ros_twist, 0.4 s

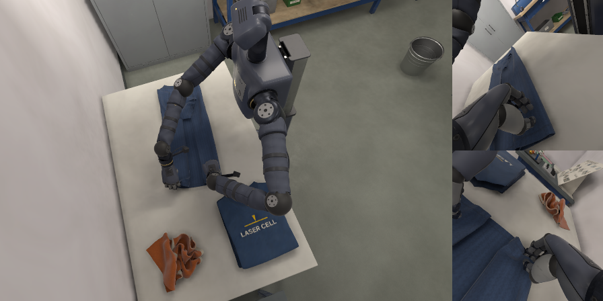R 516 217 818, 0 -7 -100, 7 100 -7, 0, tips 17 49 118, 21 61 124, 4 60 123, -13 60 121, -28 62 109. L 318 234 837, 0 -7 -100, 6 100 -7, 13, tips 15 -32 125, 21 -60 126, 4 -61 126, -13 -60 122, -27 -62 109. Base. Camera 363 736 2113, -9 -42 -90, -96 28 -4

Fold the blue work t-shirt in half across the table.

right_twist: {linear: {x: 0.000, y: -0.011, z: -0.003}, angular: {x: 0.00, y: 0.00, z: 0.00}}
right_gripper: {position: 0.000}
right_thumb: {thumb_x: 0.001, thumb_y: 0.005, thumb_z: -0.001}
right_index: {index_x: 0.000, index_y: -0.007, index_z: -0.003}
right_middle: {middle_x: 0.000, middle_y: -0.008, middle_z: -0.002}
right_ring: {ring_x: 0.000, ring_y: -0.006, ring_z: 0.000}
right_little: {little_x: 0.000, little_y: -0.007, little_z: 0.000}
left_twist: {linear: {x: 0.000, y: -0.009, z: 0.000}, angular: {x: 0.00, y: 0.00, z: 0.00}}
left_gripper: {position: 0.001}
left_thumb: {thumb_x: 0.002, thumb_y: -0.014, thumb_z: 0.000}
left_index: {index_x: 0.000, index_y: 0.016, index_z: 0.000}
left_middle: {middle_x: 0.000, middle_y: 0.012, middle_z: -0.001}
left_ring: {ring_x: 0.000, ring_y: 0.018, ring_z: 0.000}
left_little: {little_x: -0.002, little_y: 0.020, little_z: 0.000}
cmd_vel: {linear: {x: 0.000, y: 0.000}, angular: {z: 0.000}}
